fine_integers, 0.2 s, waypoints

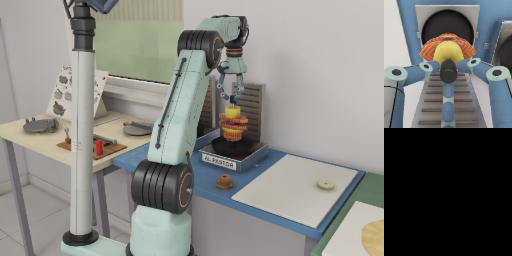R 547 55 256, 0 1 -100, 65 76 1, 30, tips 0 -22 145, 20 11 146, -20 13 146. Base. Camera -677 -420 580, 84 45 -32, 46 -89 -2
54686,5501,25576,10806,29483,155,2971,0,-2167,14516,1991,1128,14589,-2042,1262,14570,0,0,0

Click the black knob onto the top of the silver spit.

54682,5501,25669,10807,29484,150,3854,0,-2865,14629,2491,1469,14686,-2483,1457,14667,2,13,0
